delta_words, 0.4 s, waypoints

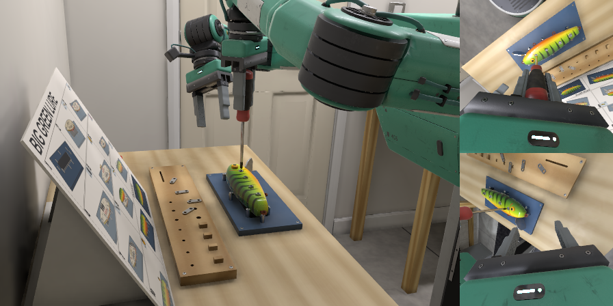R -30 276 992, 13 87 -48, -68 43 59, 70. L 33 205 864, 0 100 0, -45 0 -89, 29. Base. Camera 387, 1 34 94, 100 -3 0

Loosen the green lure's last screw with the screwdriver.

R right 0 L right 2 down 7 away 1 tipaway 0 close 10 B500501500
